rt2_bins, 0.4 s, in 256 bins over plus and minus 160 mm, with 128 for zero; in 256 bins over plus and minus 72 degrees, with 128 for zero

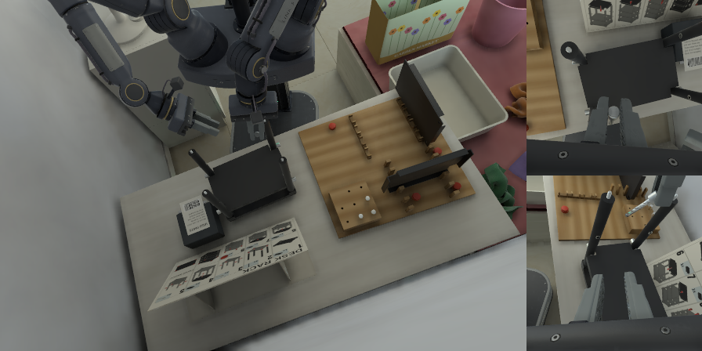R 418 -43 292, 12 74 -66, 92 17 36, 22. L 460 87 326, 27 -8 -96, 12 -99 11, 12. Base. Camera 853 252 1092, -34 -17 -93, -5 98 -17

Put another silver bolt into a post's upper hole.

0 132 158 136 133 165 98 203 128 128 128 128 128 128 255 128 128 128
